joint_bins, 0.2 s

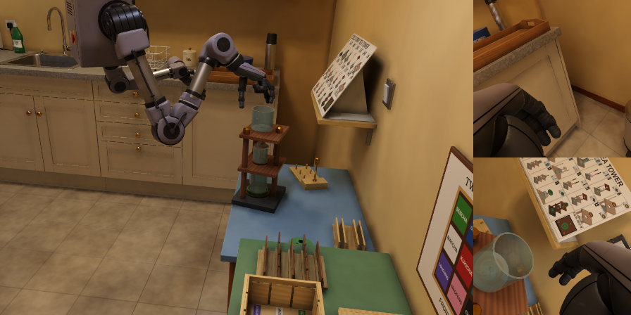R joints 12 16 139 -2 -109 -1, 430 -366 415, 7 -30 -95, 100 -4 8, 90, tips 15 -5 124, 25 99 125, 5 99 125, -11 40 66, -27 38 59. L joints 10 22 92 14 -62 40, 557 417 205, 16 -25 -96, -84 -54 0, 31, tips 15 -24 125, 23 -70 125, 5 -69 125, -11 -40 66, -27 -37 59. Torso joints 630. Base. Camera -259 -1505 792, 44 80 -40, 89 -46 5

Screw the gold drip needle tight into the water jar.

128 129 128 129 128 128 238 128 128 128 128 128 128 128 128 128 128 128 128 128 128 128 128 128 128 128 128 128 82 128 128 128 128 128 128 128 128 128 128 128 128 128 128 128 128 130 126 122
